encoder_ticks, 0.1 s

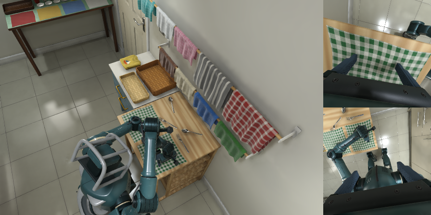R joints 163 9 -110 66 -21 115 -120, 286 -36 522, 0 0 -100, 0 -100 0, 110. L joints 72 20 -79 96 73 -96 -17, 440 33 18, 0 0 -100, -100 1 0, 110. Torso joints 297. Base. Camera 72 -460 1510, 30 50 -81, 88 -48 3
3903,2152,796,2796,1808,3359,679,110,2863,2272,1146,3135,2878,960,1854,110,297,0,0,2048

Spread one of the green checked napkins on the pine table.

3903,2152,796,2796,1807,3359,679,110,2858,2272,1143,3133,2872,966,1852,110,297,0,0,2048
